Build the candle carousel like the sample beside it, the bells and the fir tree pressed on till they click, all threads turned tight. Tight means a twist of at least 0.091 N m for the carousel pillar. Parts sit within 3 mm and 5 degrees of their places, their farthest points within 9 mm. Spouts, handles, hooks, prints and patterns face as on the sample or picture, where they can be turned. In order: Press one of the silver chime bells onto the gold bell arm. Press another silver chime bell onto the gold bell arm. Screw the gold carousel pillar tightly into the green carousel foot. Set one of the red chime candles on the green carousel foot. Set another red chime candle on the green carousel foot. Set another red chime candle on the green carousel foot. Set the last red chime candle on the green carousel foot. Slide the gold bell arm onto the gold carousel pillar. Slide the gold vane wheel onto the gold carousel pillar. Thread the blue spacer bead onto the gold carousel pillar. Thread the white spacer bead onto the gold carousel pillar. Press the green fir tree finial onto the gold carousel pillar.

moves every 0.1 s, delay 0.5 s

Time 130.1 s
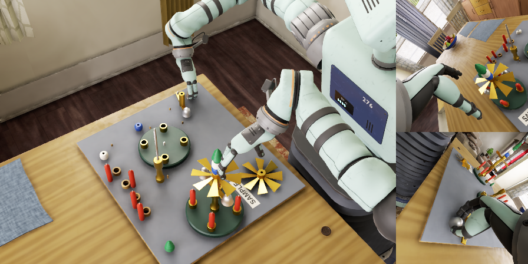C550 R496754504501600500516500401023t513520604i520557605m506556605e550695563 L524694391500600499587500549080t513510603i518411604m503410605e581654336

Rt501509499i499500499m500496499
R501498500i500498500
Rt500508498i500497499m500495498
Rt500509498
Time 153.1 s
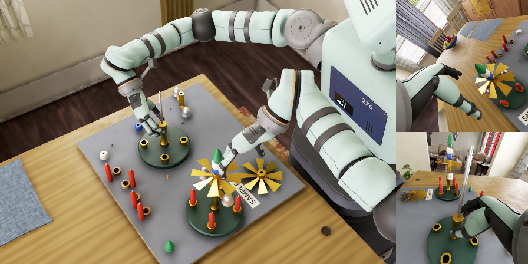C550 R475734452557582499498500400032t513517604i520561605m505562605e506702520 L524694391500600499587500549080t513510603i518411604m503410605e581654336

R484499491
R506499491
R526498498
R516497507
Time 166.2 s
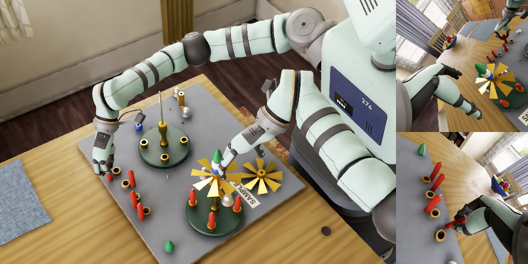C550 R442746424500600500464500407006t513527604i520545605m506548605e501705497 L524694390500600499587500549080t513510603i518411604m503410605e581654336

hold
hold
hold
R502490500
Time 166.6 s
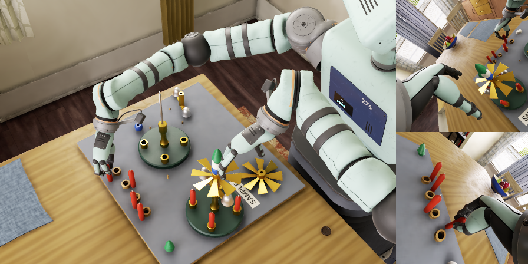C550 R442746424500600500464500407006t513528604i520545606m505548605e501705497 L524694391500600499587500549080t513510603i518411604m503410605e581654336

R502480501
R502468502500501501500
R504458503501503500500e496478504
R509454510500506500500e497475514
R515457518500508500500
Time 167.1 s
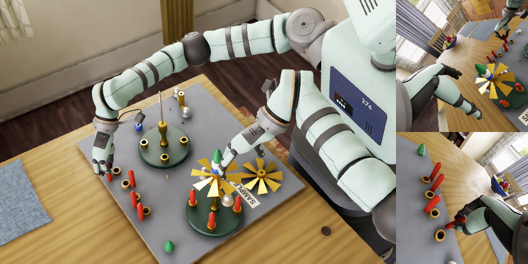C550 R442745424500600500464500407006t513528604i520545606m505548605e501705497 L524694390500600499587500549080t513510603i518411604m503410605e581654336

R522469528500510500500
R529483535500511499500
R532497538500511499500
R531509537500511499500
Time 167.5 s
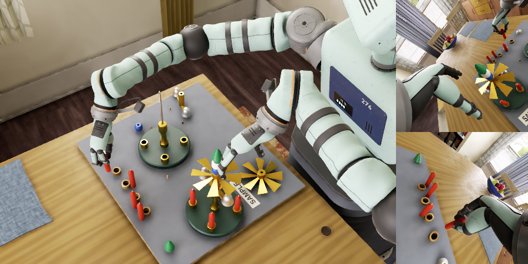C550 R442733425500600500462500407006t513528604i520545606m505548605e500698499 L524694391500600499587500549080t513510603i518411604m503410605e581654336

R526522530500510499500
R520530522500508499500
R512528512500505499500
R505520505501503500500
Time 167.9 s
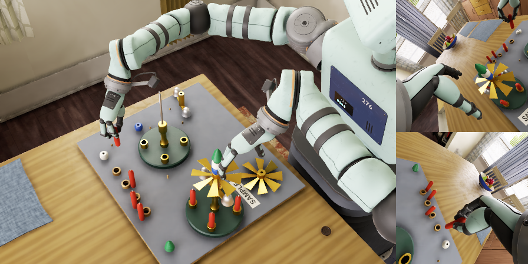C550 R451720436499600500449500414006t513528604i520545606m505548605e503690516 L524694391500600500587500548080t513510603i518411604m503410605e581654336

R502510501
R502501500500500500500
R502498500
hold
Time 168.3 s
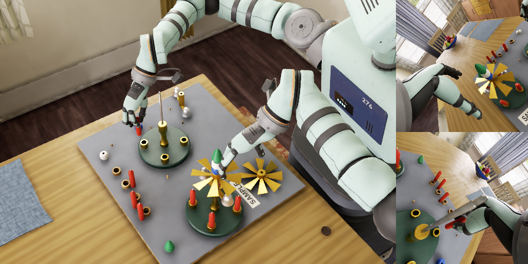C550 R462728449500600500437499423006t513528604i520545606m505548605e511687533 L524694391500600499587500549080t513510603i518411604m503410605e581654336

R501499500
R502502499499500500500
R503504498498500501500
R502505498
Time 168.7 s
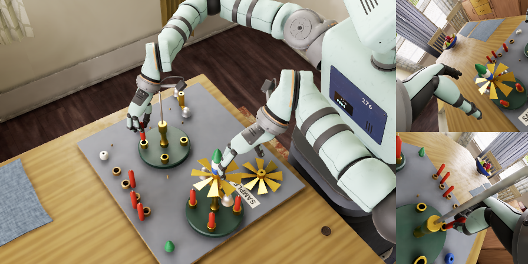C550 R463734451500600500435500424006t513528604i520545606m505548605e512689534 L524694390500600499587500549080t513510603i518411604m503410605e581654336

R501505499
R502506500
R502507500
R501509500
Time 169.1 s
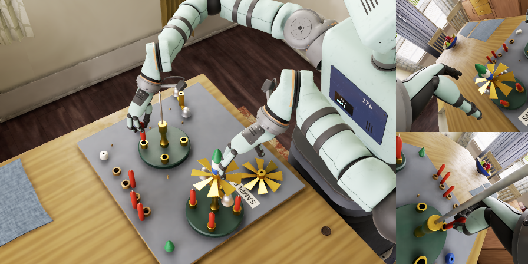C550 R463735451500600499435499424006t513528604i520545606m505548605e513690535 L524694391500600499587500549080t513510603i518411604m503410605e581654336

R501511500
R501511500
R500509501
R501505501t498511496i501500500
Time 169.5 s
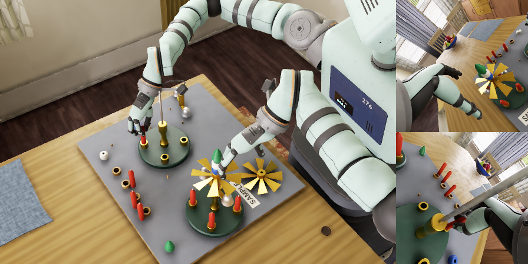C550 R464738450499600498435498424006t513528604i520545605m505548605e513691535 L524694391500600499587500549080t513510603i518411604m503410605e581654336

Rt497509497i500498499m500493497
hold
hold
R501498500t500502499i500498499m500498499
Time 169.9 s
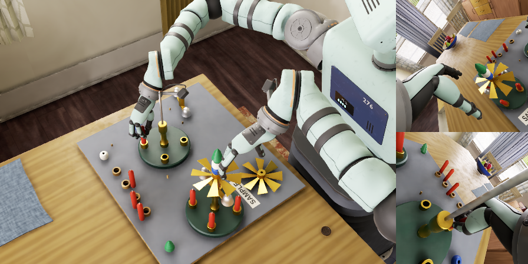C550 R464741450499600498435498424002t515530604i519541604m505548605e513693535 L524694390500600499587500549080t513510603i518411604m503410605e581654336

R501496500t502498500i500499500m500503501
Rt502497500i500501500m500505501
R501497500t501497500i500502500m500505501
R501497500t500493501i501510501m500507501
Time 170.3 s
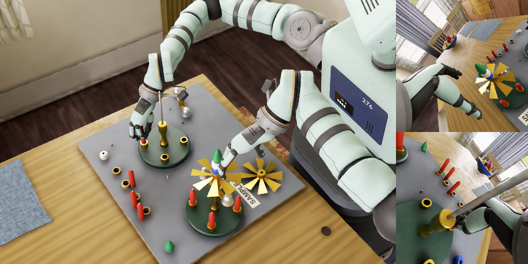C550 R464743450499600498435498424000t514533603i519541604m506546604e513694535 L524694390500600499587500549080t513510603i518411604m503410605e581654336

R501495500t499487502i501517501m500511501
R502488499t498489502
R502479498500501500500i500510500
R502466497500503500500
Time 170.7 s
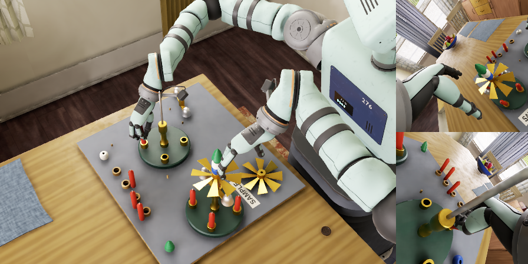C550 R464743450499600498435498424000t515532603i520541604m506547604e513694535 L524694391500600499587500549080t513510603i518411604m503410605e581654336

R502456496500505500500
R502456494500509500500
R502462491500513500500
R502471489501515500500
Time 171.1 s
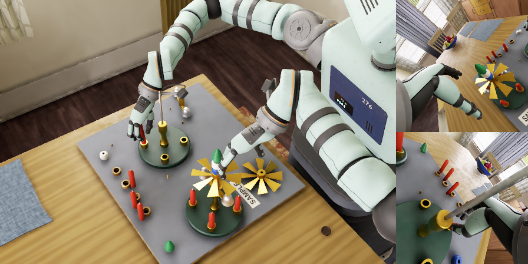C550 R464740450499600498435498424023t514521604i521556605m506558605e513692535 L524694391500600499587500549080t513510603i518411604m503410605e581654336

R502480488501517500500
R502486488500518500500
R502490487500517500500
R502492487500517500500
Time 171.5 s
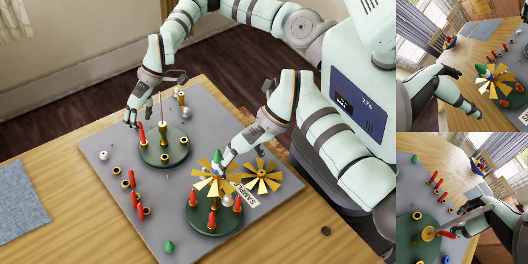C550 R464724449499600498428498430029t513518605i520560605m506560605e511685533 L524694391500600499587500549080t513510603i518411604m503410605e581654336

R502493486500518500500
R502494485500518500500
R502496483500517500500
R502498481500517500500
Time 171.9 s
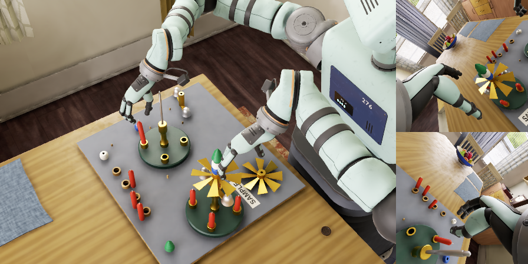C550 R464715444499600499413499451029t513518605i520560605m506560605e507682526 L524694390500600499587500549080t513510603i518411604m503410605e581654336

R501499479500518501500
R501501477500518501500
R501504475500517500500
R500507475500517500500
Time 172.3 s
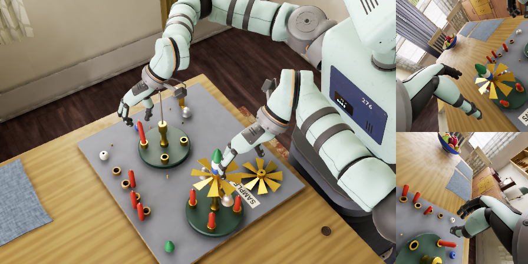C550 R464712438499600499403499476029t513518605i520560605m506560605e502680516 L524694391500600499587500549080t513510603i518411604m503410605e581654336

R499510474500517500500
R499512474500517500500
R498514475500517501500
R497517476500517501500
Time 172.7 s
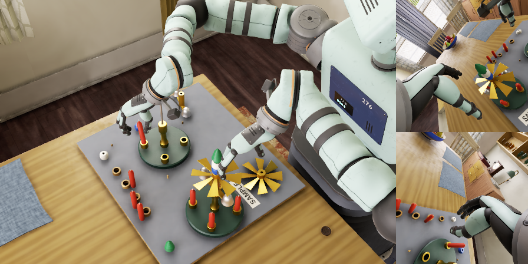C550 R464713428499600500400499503029t513518605i520560605m506560605e499679502 L524694390500600499587500549080t513510603i518411604m503410605e581654336

R498520477499518500500
R498525480499518500500
R498528484500516501500
R499525490500512501500
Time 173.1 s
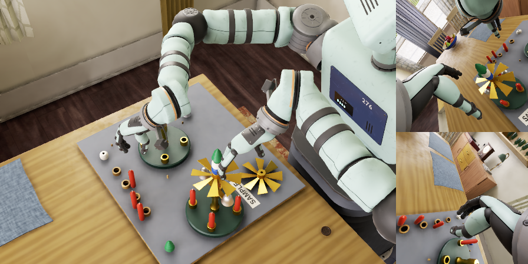C550 R463718417500600500404500529029t513518605i520560605m506560605e498678484 L524694390500600499587500549080t513510603i518411604m503410605e581654336

R501519496499508500500
R502510500499504500500
hold
R501499501
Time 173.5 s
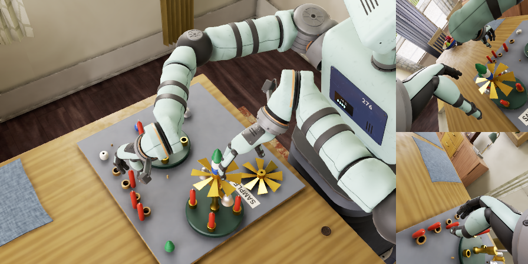C550 R461728406500600500416500554029t513518605i520560605m506560605e501681466 L524694390500600499587500549080t513510603i518411604m503410605e581654336

hold
hold
R502489502499498501500
R501480504498495501500
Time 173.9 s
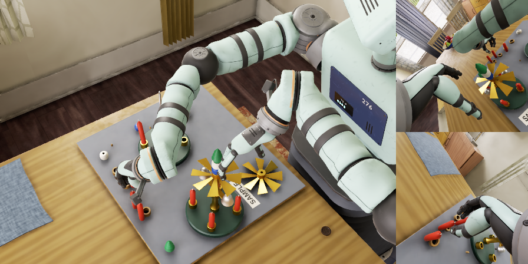C550 R460737403500600500424500565029t513518605i520560605m506560605e504686459 L524694390500600500587500549080t513510603i518411604m503410605e581653336

R500473510497490502500
R498469517497486503500
R496472524496484502500
R495478530496484502500
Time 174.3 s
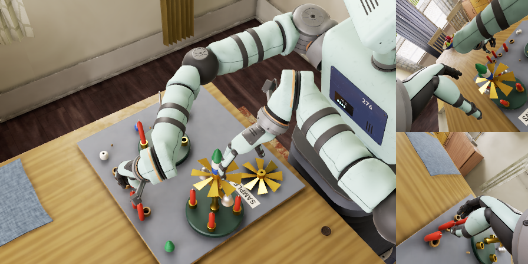C550 R460737403500600500424500565029t513518605i520560605m506560605e504686459 L524694390500600500587500549080t513510603i518411604m503410605e581654336

R495484534495484502500
R495487536495484501500
R495490536495484501500
R496492535495484501500
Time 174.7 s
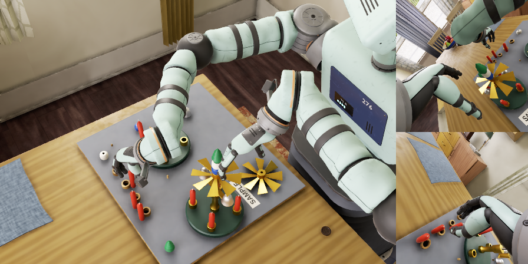C550 R460727407497600496416500554029t513518605i520560605m506560605e500681469 L524694390500600500587500548080t513510603i518411604m503410605e581654336

R497493534495484500500
R498495534494484500500
R500498535494484500500
R502500536494484500500
